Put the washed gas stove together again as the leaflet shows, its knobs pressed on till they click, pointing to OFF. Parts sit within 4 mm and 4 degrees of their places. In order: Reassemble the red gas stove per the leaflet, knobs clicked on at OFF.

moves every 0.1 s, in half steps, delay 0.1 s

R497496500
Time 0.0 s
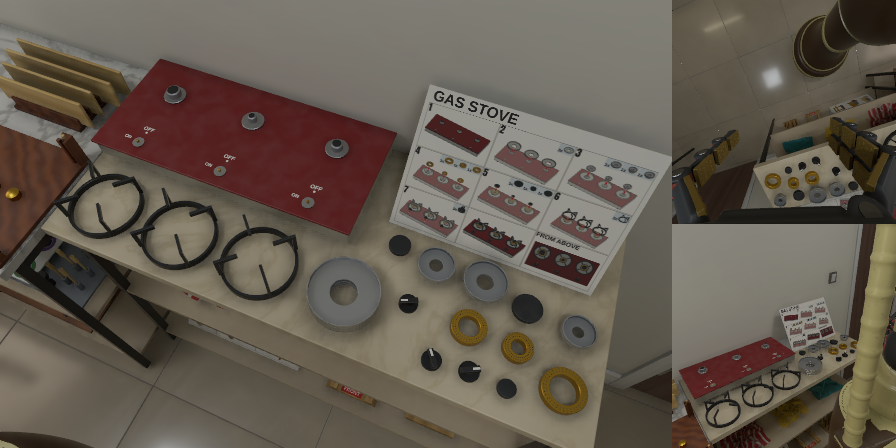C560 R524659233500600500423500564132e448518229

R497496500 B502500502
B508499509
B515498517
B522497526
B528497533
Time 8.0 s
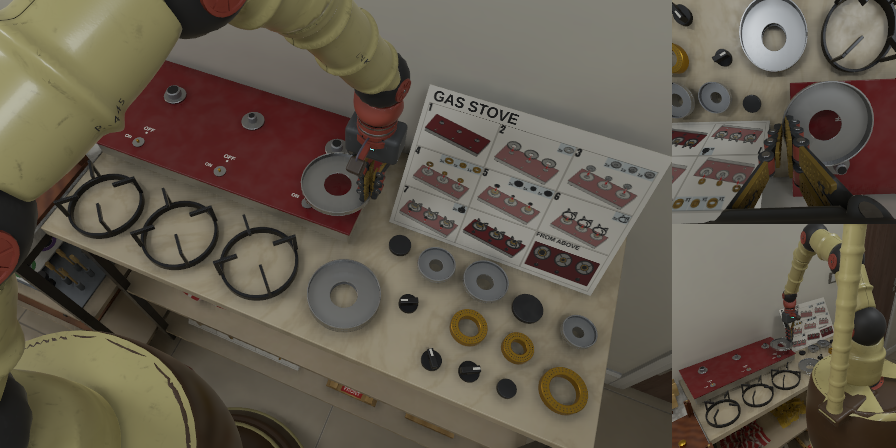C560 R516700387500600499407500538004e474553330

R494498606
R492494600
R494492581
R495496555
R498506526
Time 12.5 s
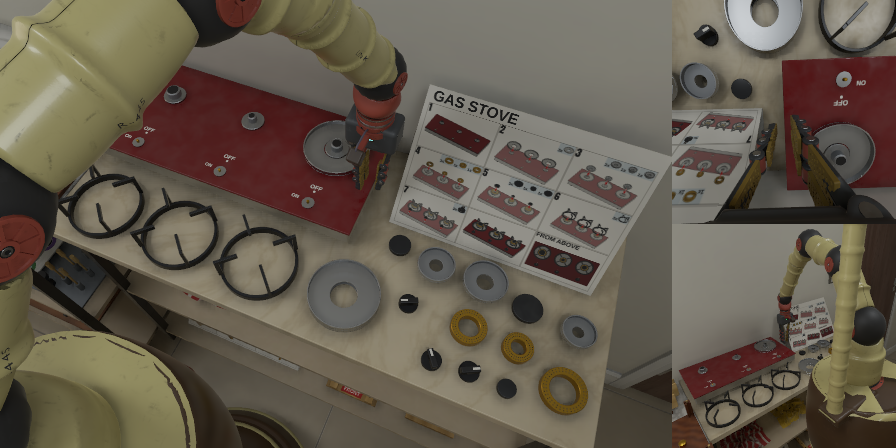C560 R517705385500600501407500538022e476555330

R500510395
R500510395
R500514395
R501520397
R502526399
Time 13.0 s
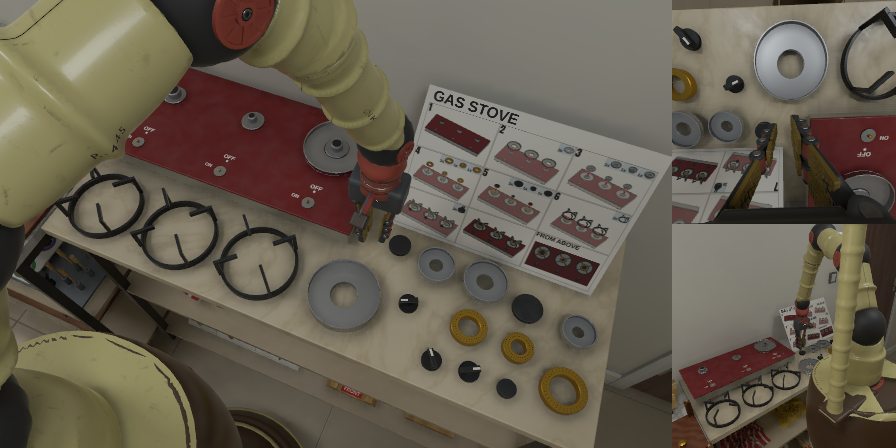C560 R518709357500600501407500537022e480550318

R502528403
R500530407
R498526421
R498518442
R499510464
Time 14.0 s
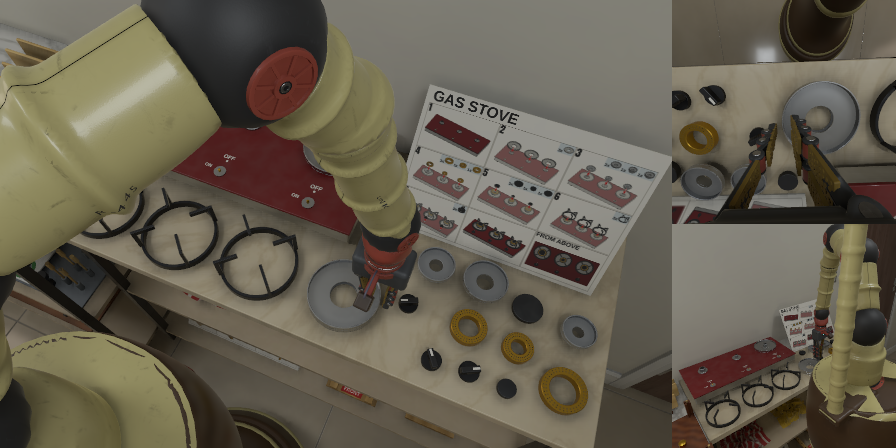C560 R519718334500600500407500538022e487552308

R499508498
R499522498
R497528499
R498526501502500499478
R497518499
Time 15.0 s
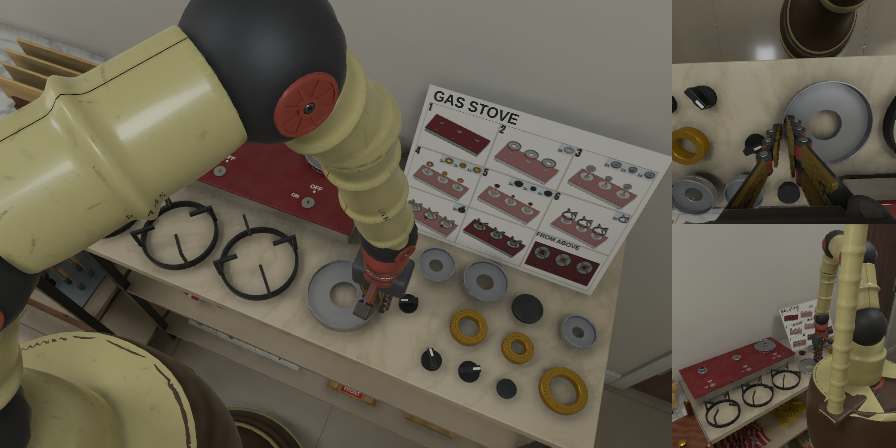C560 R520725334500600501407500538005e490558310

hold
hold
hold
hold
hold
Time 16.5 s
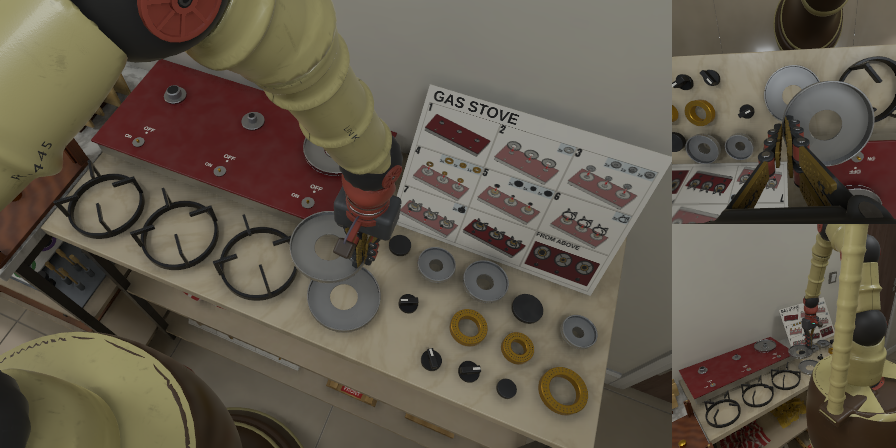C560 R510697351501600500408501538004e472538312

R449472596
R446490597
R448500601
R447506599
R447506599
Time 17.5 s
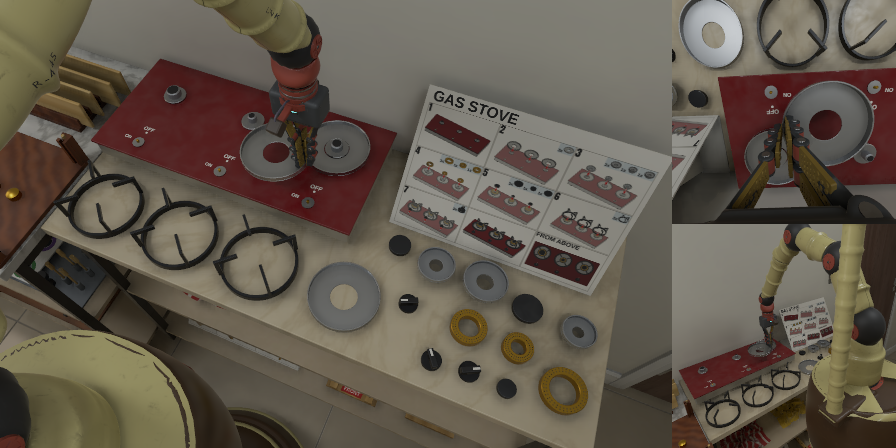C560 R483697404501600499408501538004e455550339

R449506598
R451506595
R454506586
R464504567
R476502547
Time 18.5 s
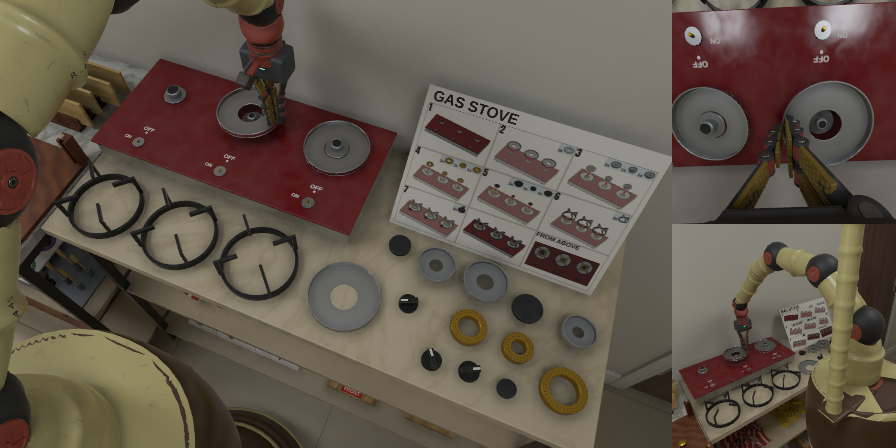C560 R468705431500600500407500538004e447567354

R500506496
R501500497
hold
hold
hold
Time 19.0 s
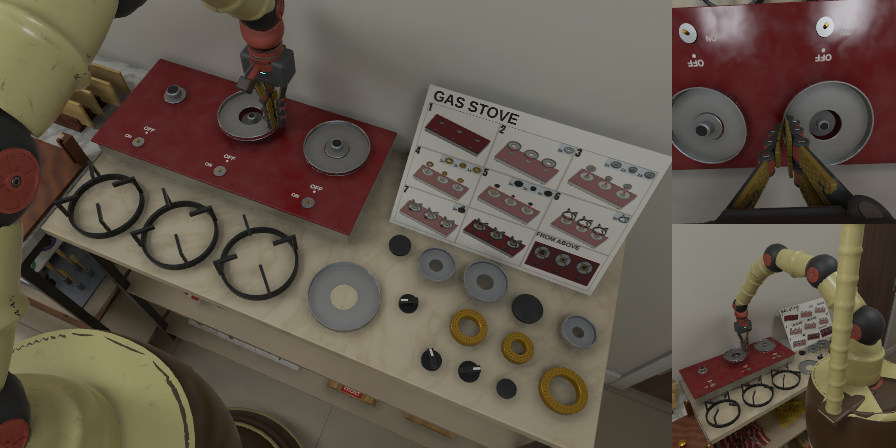C560 R468706431500600500407501538004e447567354

hold
hold
hold
R503496496
hold
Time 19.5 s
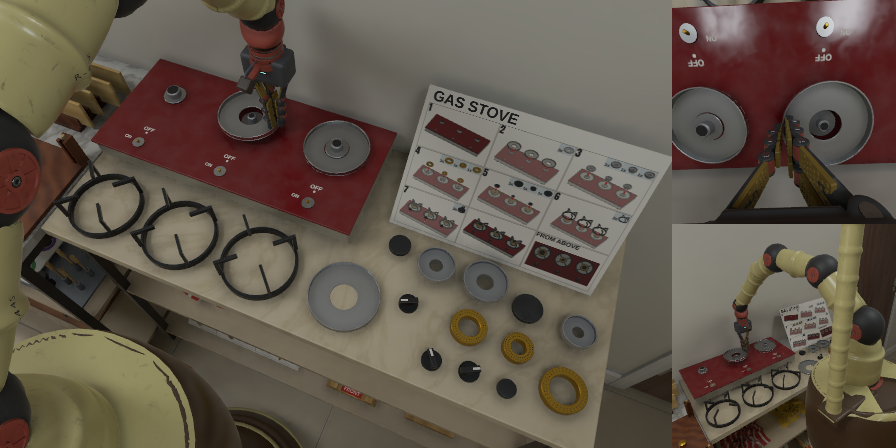C560 R468706431500600500407501538004e447567354

hold
hold
hold
hold
hold
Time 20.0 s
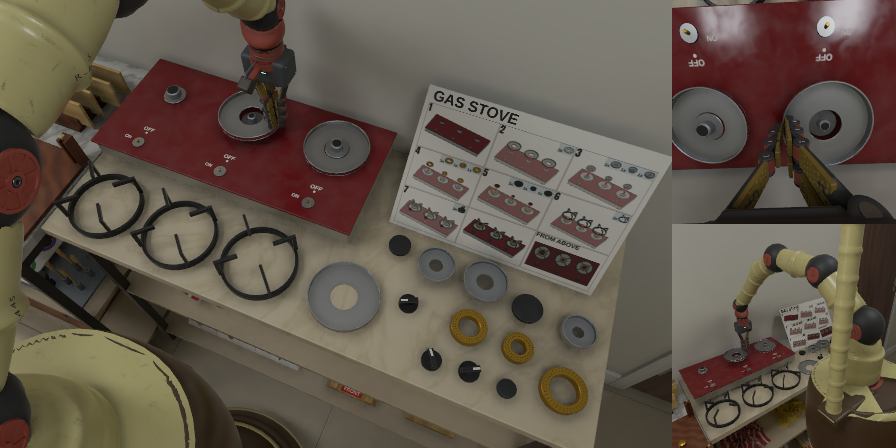C560 R468706431500600500407501538004e447568354

R503504496
R503512496
R503516496
R502514499
R501510497
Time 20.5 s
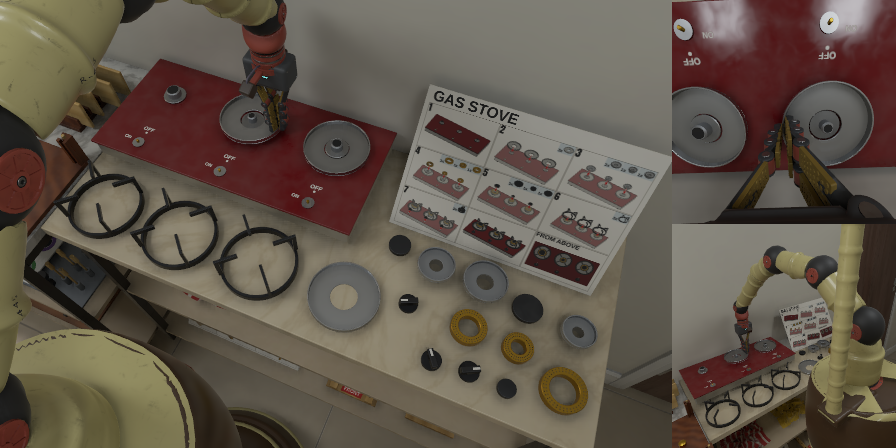C560 R469710431500600499407501538004e448570355

R501504497
hold
R501498497
R501498497
hold
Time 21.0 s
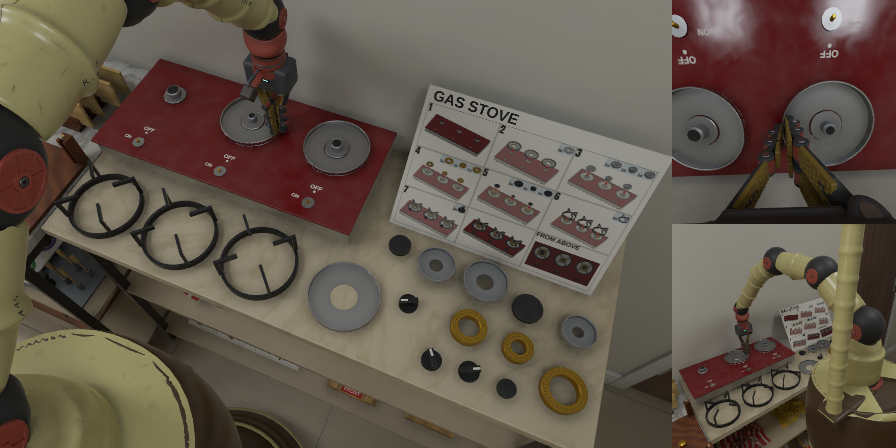C560 R469711431500600500407500538004e448571355

hold
R501498497498502501514
R501498497498502501512
R501498497500500500500
hold
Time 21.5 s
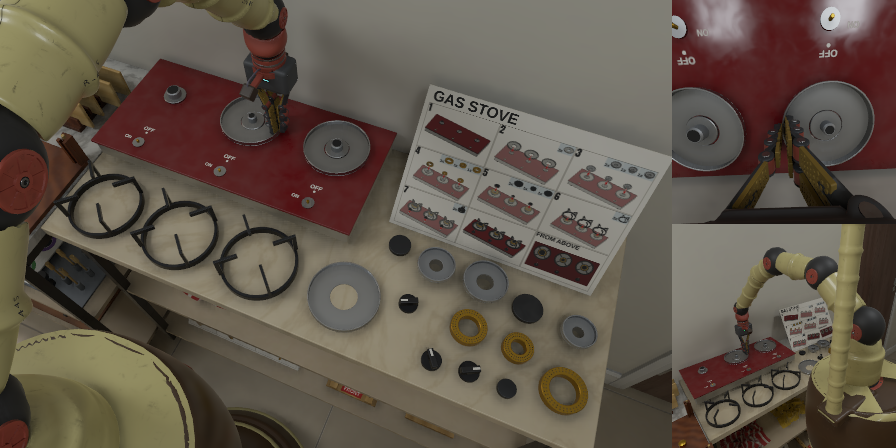C560 R469711431500600500408500538009e448571355

hold
hold
R502484495
R503464494
R514452475500500500504
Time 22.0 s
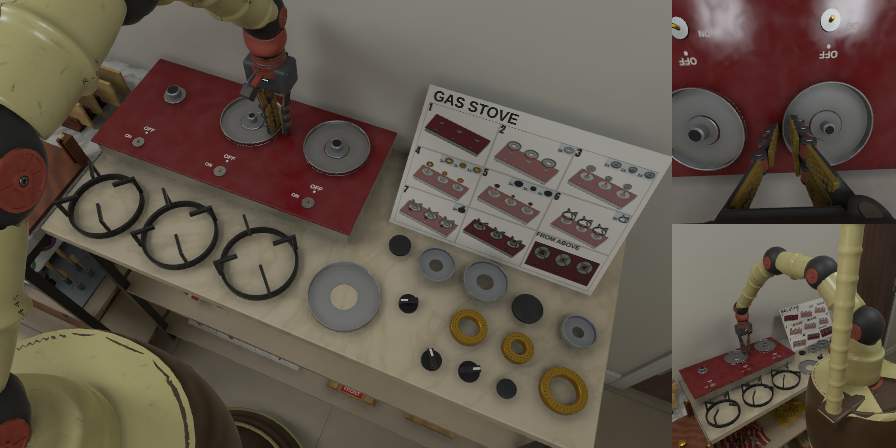C560 R469708431500600500408500538018e448569354

R529458436
R545472410
R551486397
R553498396
R551502397
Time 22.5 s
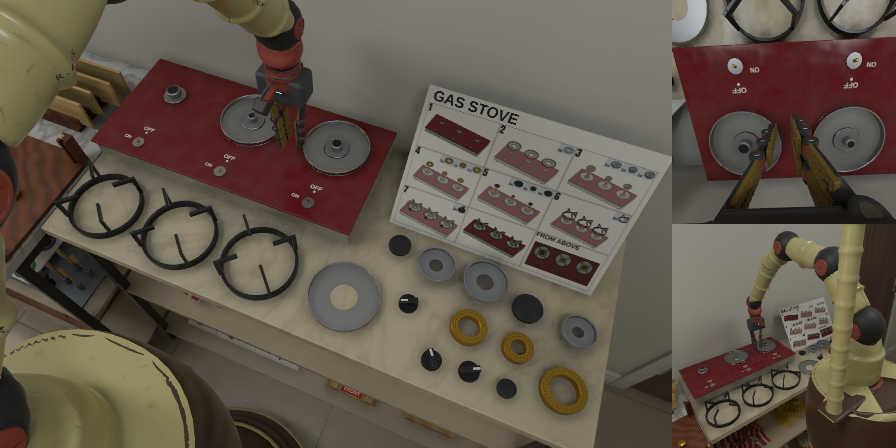C560 R480702409500600500408500538022e454555343

R551500397
R551498397
R552500395
R552500395
R551504397
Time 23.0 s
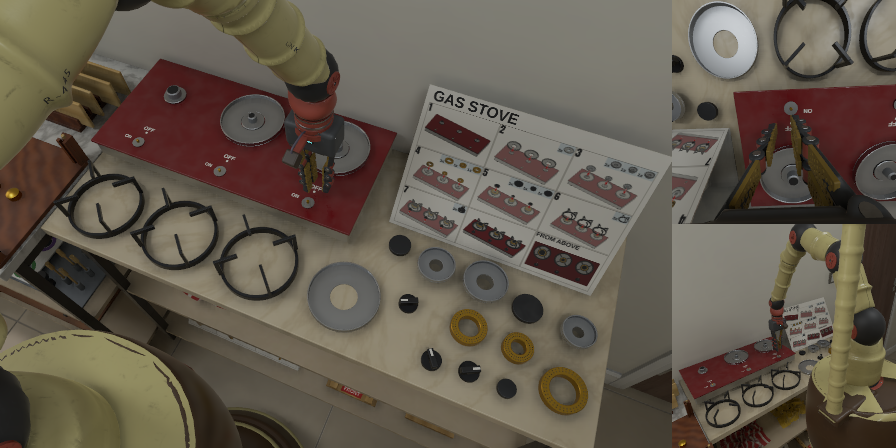C560 R494703382500600500408500538022e464548330

R551506397
R551512397
R550518398
R549526401
R546534405
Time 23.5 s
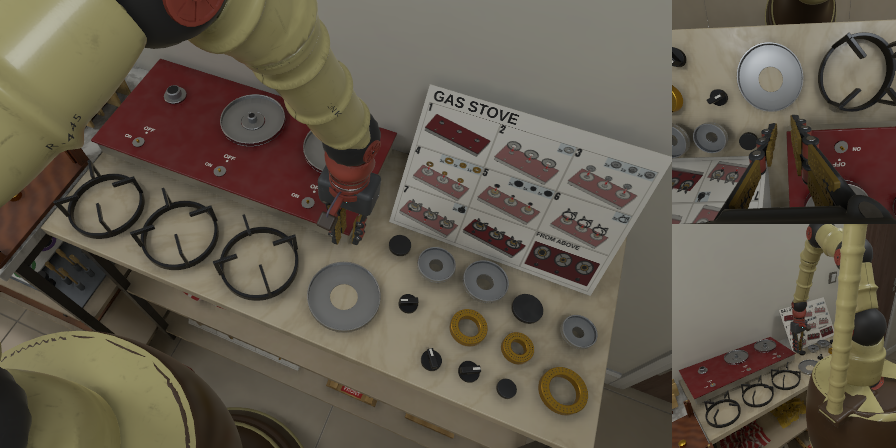C560 R508708356499600500407499538022e475547318

R544542408
R541548412
R534544425
R526534443
R516520466
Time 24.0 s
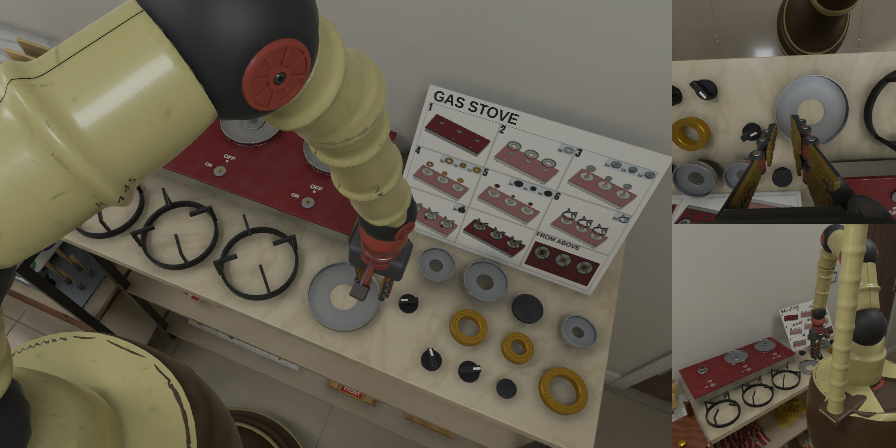C560 R519719335499600500408499538022e487554309

hold
hold
hold
hold
hold
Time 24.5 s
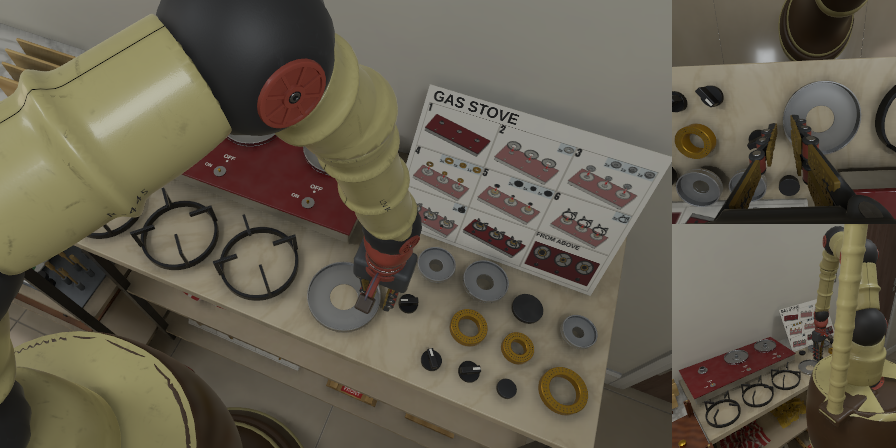C560 R520721334500600500407500538022e488555309

hold
hold
hold
R496498500
hold
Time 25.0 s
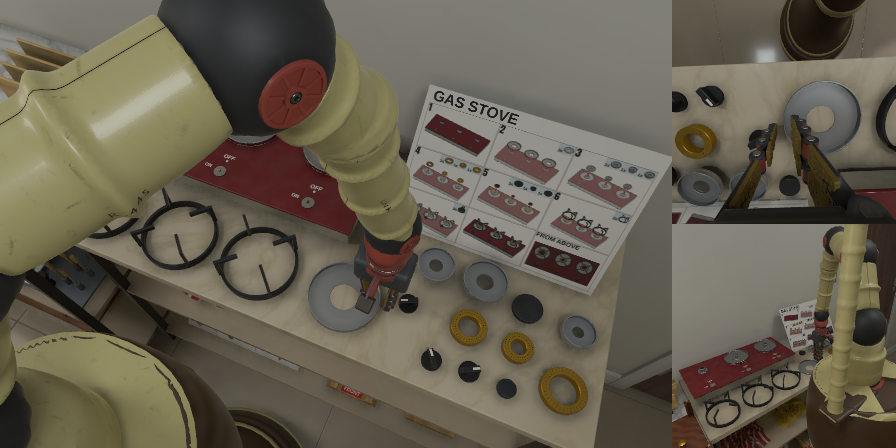C560 R520721334500600500407500538022e488555309

R496496500
hold
hold
R497510499
R497522499
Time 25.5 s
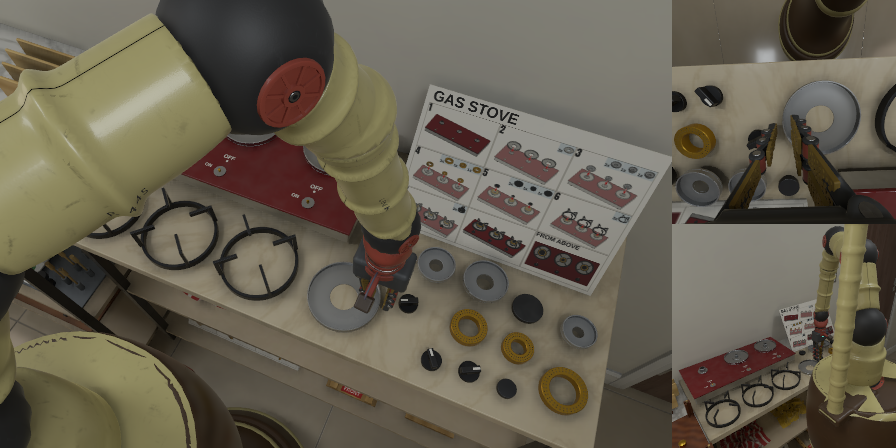C560 R520721334500600500408500538022e488555309

R496528497
R497524499500500500478
R496518497
R497510499
hold
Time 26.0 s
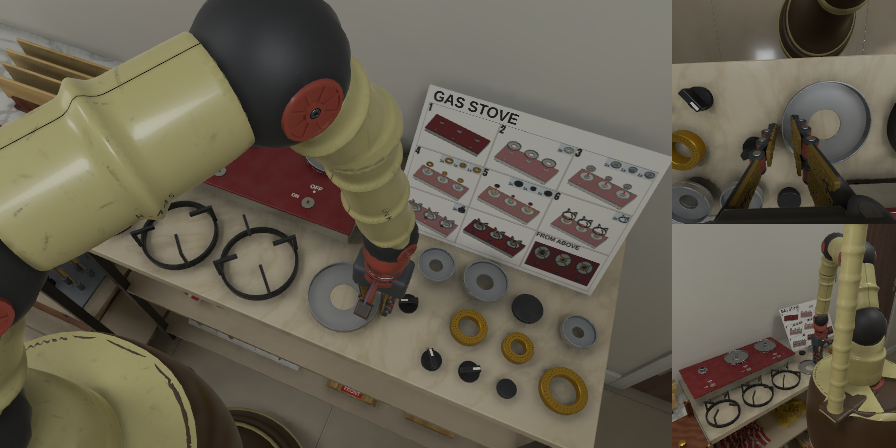C560 R520728334499600499408500538022e491561311

R497498499
hold
hold
hold
hold
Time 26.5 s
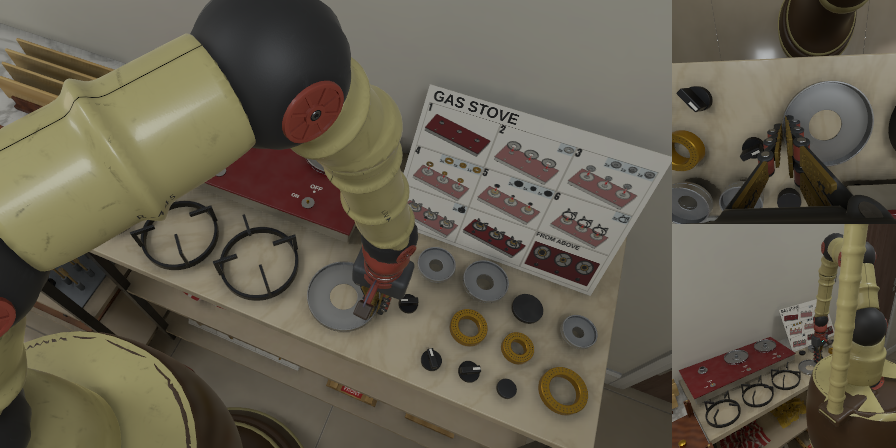C560 R519728334499600499408500538005e491561311

hold
hold
hold
hold
R497478499
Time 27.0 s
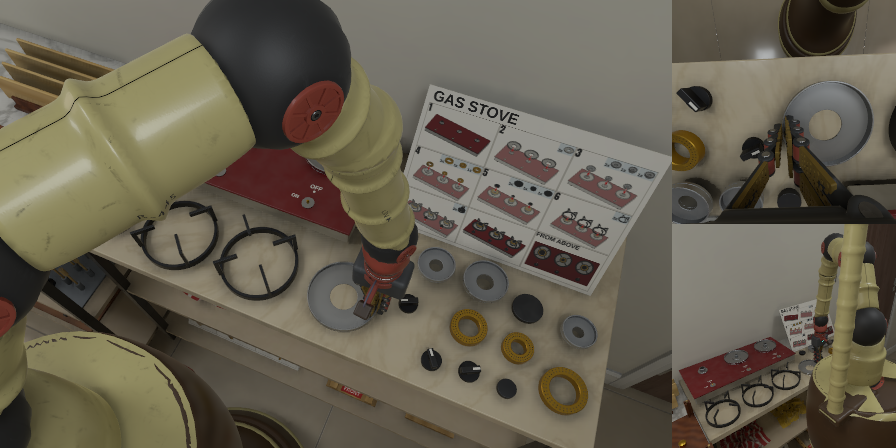C560 R519728334499600499408500538004e491561311

R497456499
R495426503
R489408508500500500500
R474402528
R459410547
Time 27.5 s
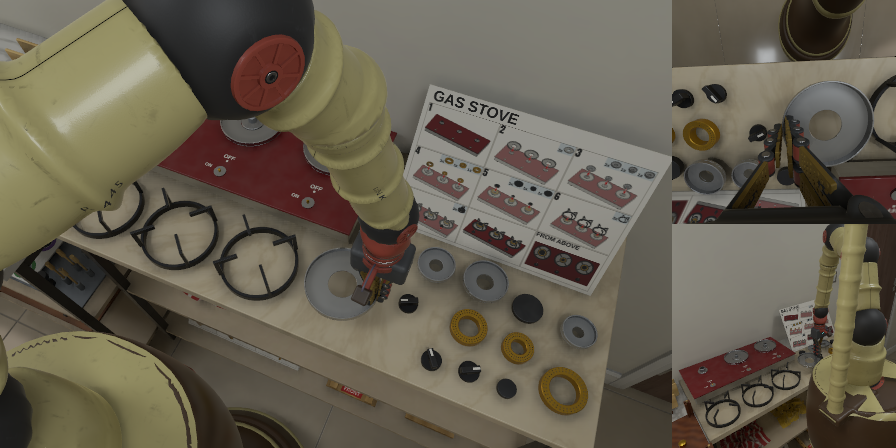C560 R517710336500600500408500538004e482546308

R449418562
R443426567
R437442573
R433458577
R428480582
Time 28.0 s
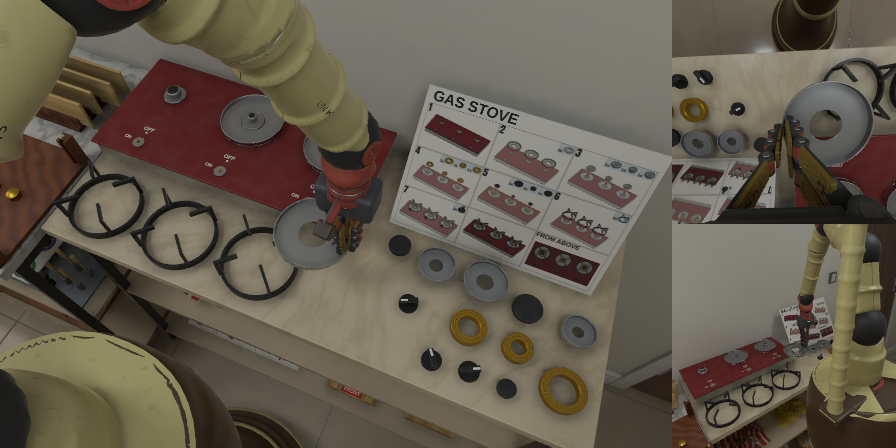C560 R502693354501600499408501538004e466535312

R428496586
R428510586
R428514586
R428514585
R427514583
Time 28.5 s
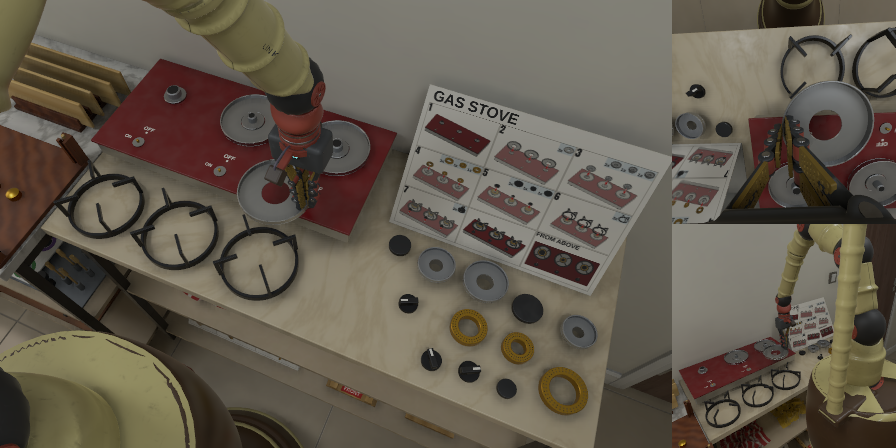C560 R483695377501600499408501538004e456539325

R427516583
R428516585
R428514586
R429512584
R429508584
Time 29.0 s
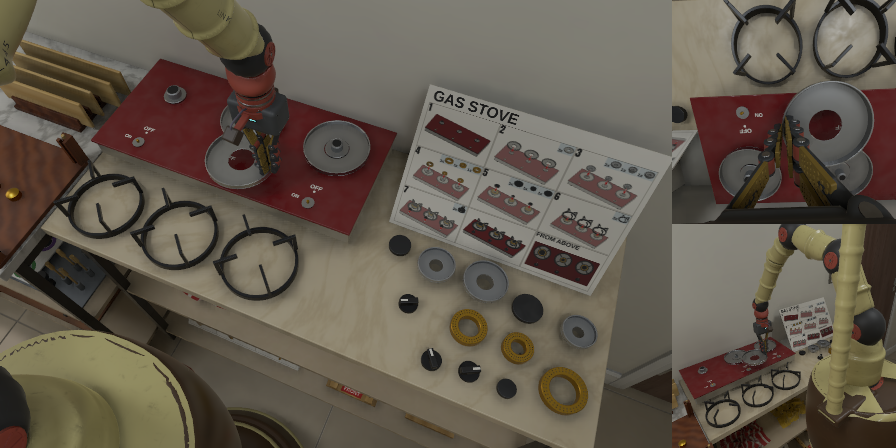C560 R464700400501600499408501538004e445548339

R429504584
R430500585
R429498584
R429496584
R429496584503498501500
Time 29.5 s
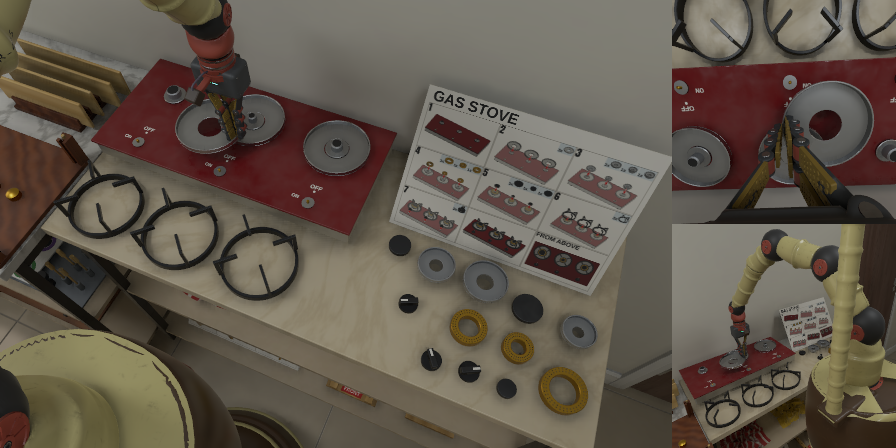C560 R445701423501600499408501538004e434557350

R429496584
R431494583
R432494580
R438494574
R452494558
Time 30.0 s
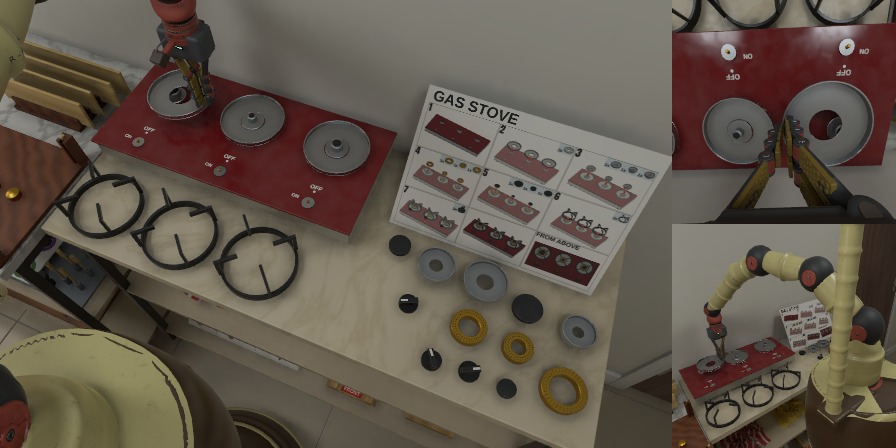C560 R426700446501600499407501537004e424570359

R465496540
R483506518
R496516502
R503520496
R503516496
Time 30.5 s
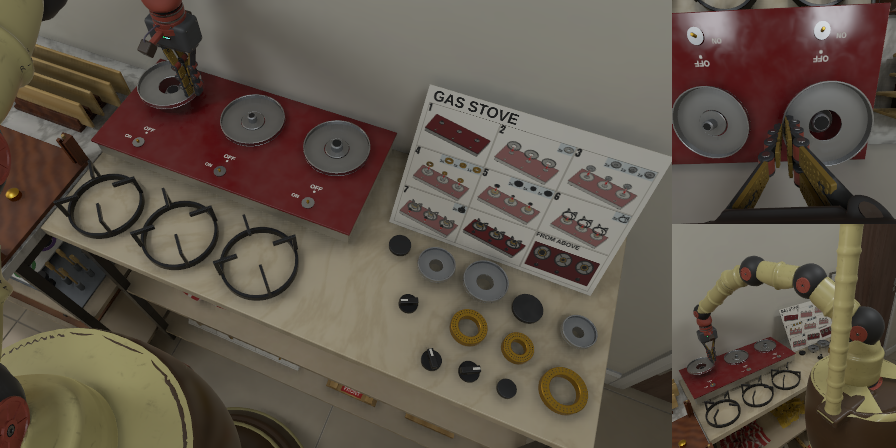C560 R421704451501600500407501537004e421576362

R501510497
R501504497
R501500497
hold
hold
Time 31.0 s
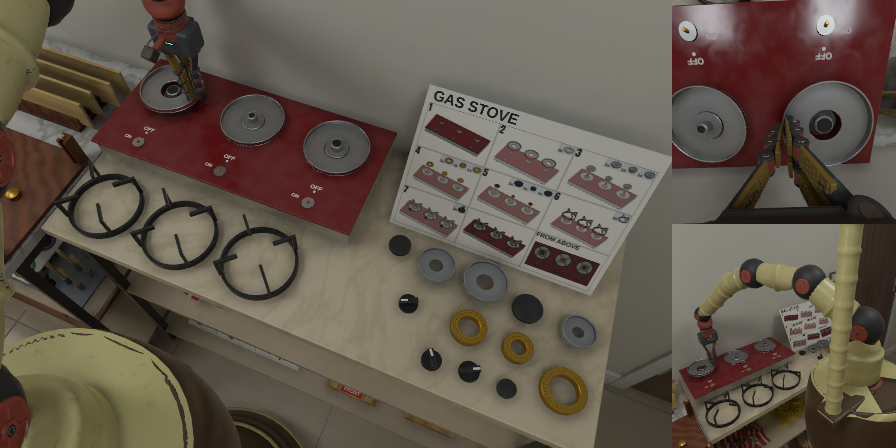C560 R421706452501600500407501537004e421578363

hold
R500494496
hold
hold
hold
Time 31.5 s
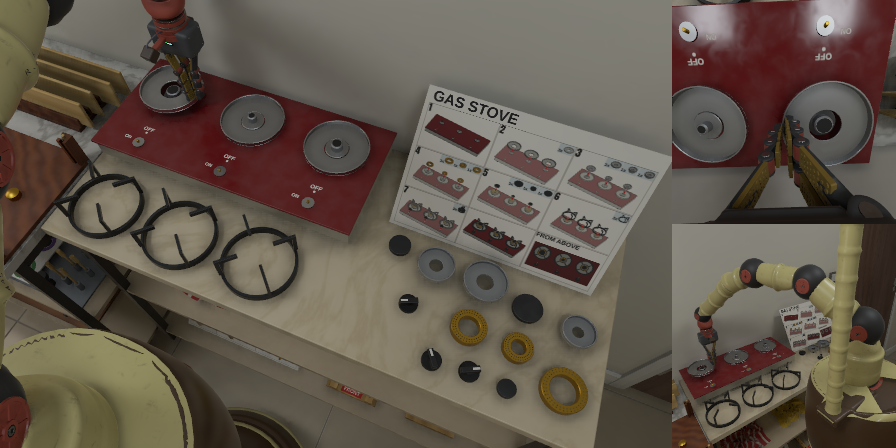C560 R421706451501600500407501537004e421578363

hold
hold
R504494495
hold
hold
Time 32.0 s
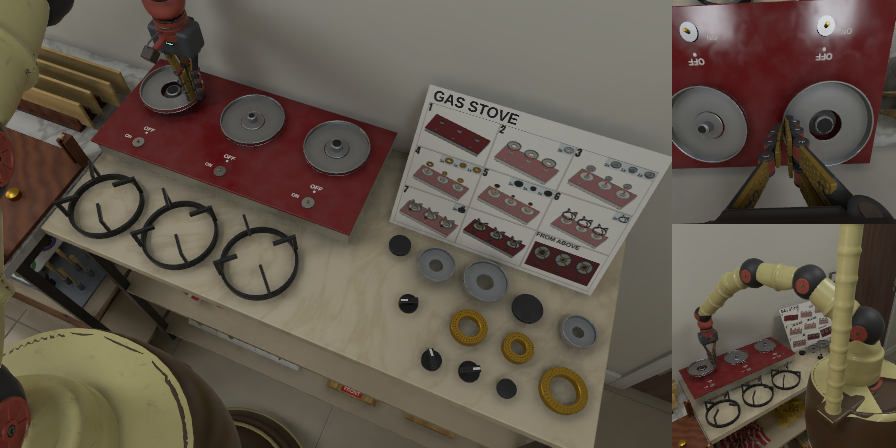C560 R421706451501600500407501537004e422578363

R502496495
hold
hold
hold
hold
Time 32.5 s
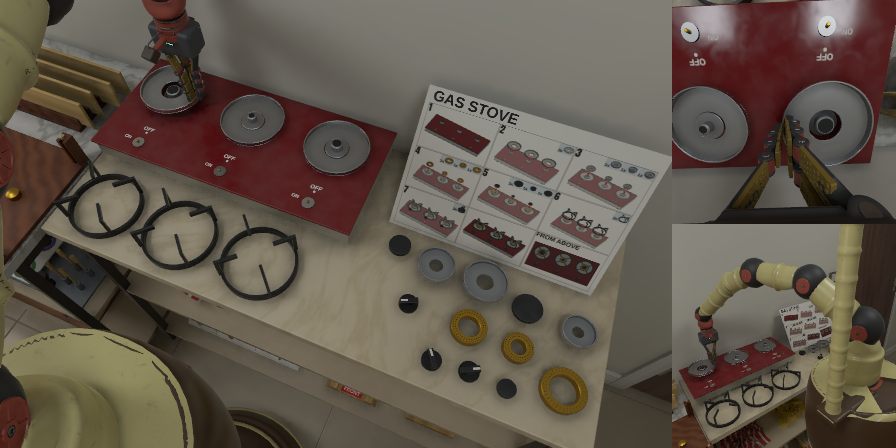C560 R422706451501600500407501537004e422577363

hold
R501504497
R501512497
R500516496501500502500
R501512497
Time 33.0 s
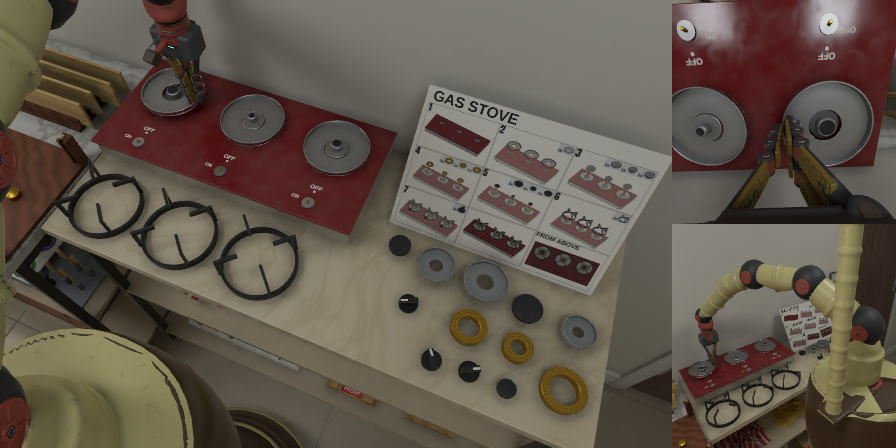C560 R421709451500600500407500537004e422580363

R501510497
R501506497
hold
hold
hold
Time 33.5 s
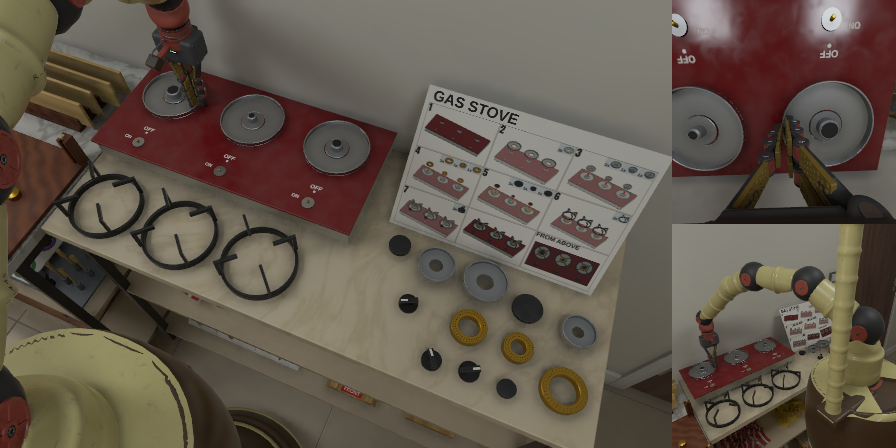C560 R421711451500600500407500537004e422581364

hold
hold
R501498497502500499514
R501498497502500499512
hold
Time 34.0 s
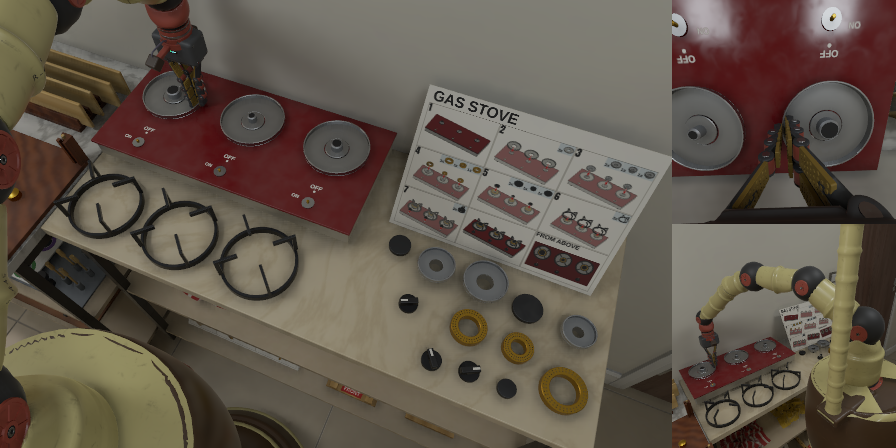C560 R421711451500600500407500537004e422581364

hold
hold
hold
hold
hold
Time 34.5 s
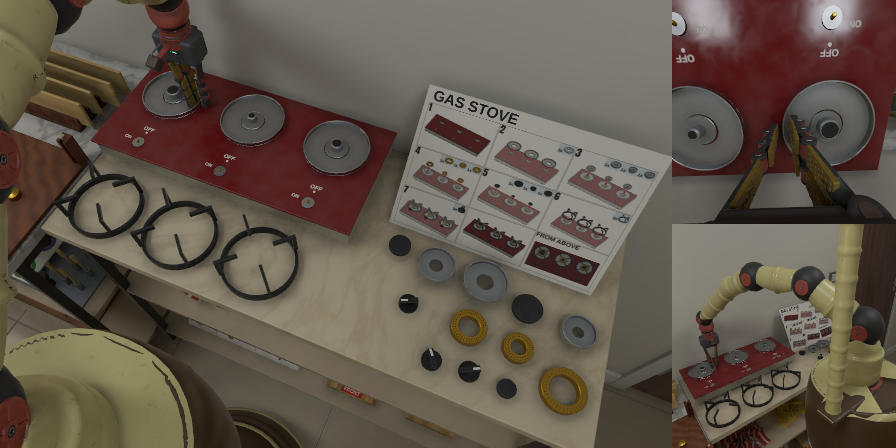C560 R421711451500600500407500537018e422581364

R502484495
R503462494
R522448481500500500540
R553450460500500500540
R579464444500500500540
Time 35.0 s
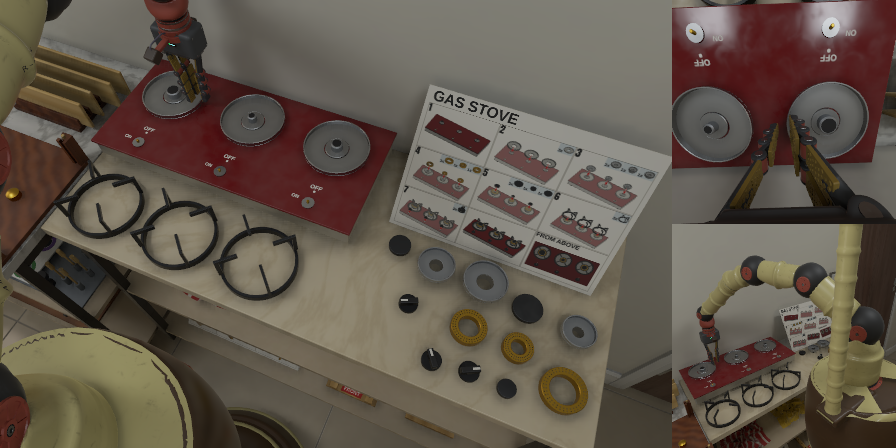C560 R426703448500600501407500537018e424572360

R591476437498500501540
R594486433498502501540
R594490433500502500540
R591488433499500498540
R591488433
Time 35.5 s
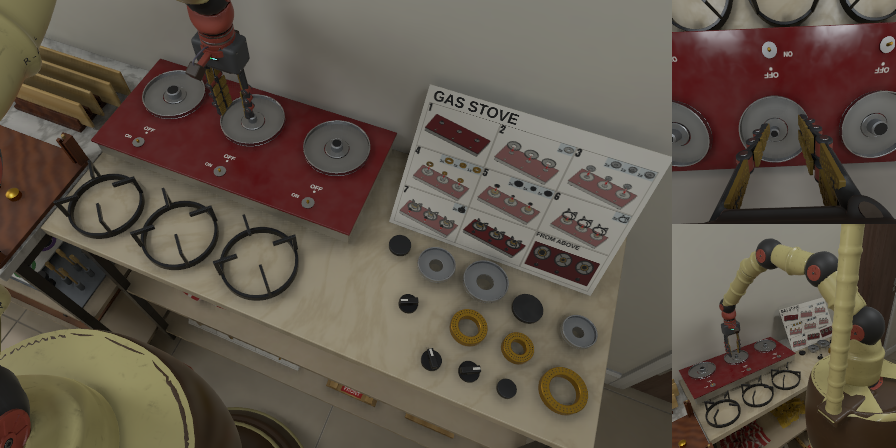C560 R451700431500600501407499538055e438560352

R592486434
R593488432
R594488433
R594488433
R593490432
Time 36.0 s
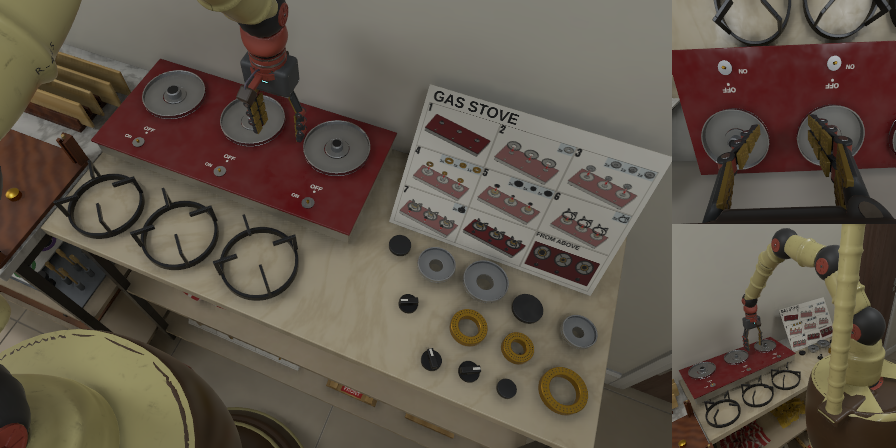C560 R476697414500600501407500538077e451553343

R592490434
R592488434
R594486433
R593488432
R592488434
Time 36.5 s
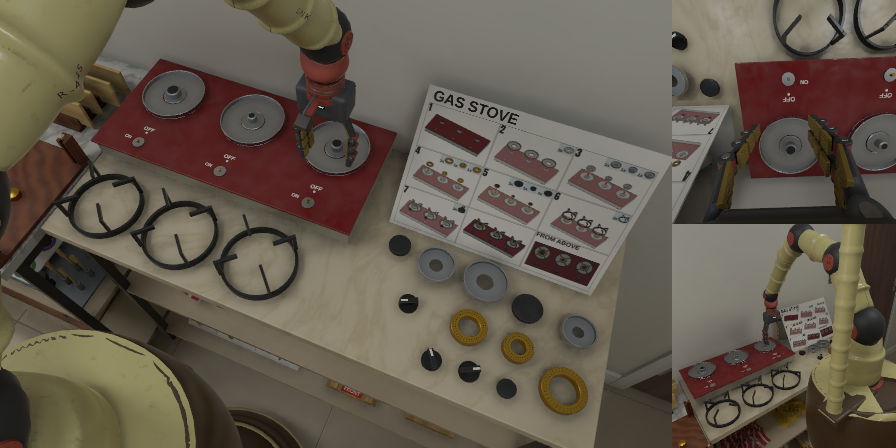C560 R501695397500600501407499538077e465550333

R592490434
R591494433
R591498433
R591504433
R590510435
